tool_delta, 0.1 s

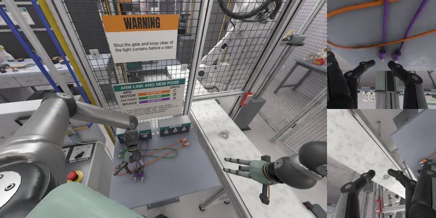R 377 555 194, 12 94 32, -93 0 36, 29, tips 0 -24 145, 23 98 133, 0 22 147, -23 98 133. L -170 733 262, 1 88 -48, 100 0 3, 29, tips 0 24 145, 23 -103 129, 0 -23 146, -23 -103 129. Base. Head 21 42. Camera 1640, 0 67 74, 100 0 0

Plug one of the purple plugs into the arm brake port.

R500500500500500500499t500500500i500505495m500500500r500505495 L504502505501500500501t500500500i500500499m500500500r500500499 B500500500 E499500
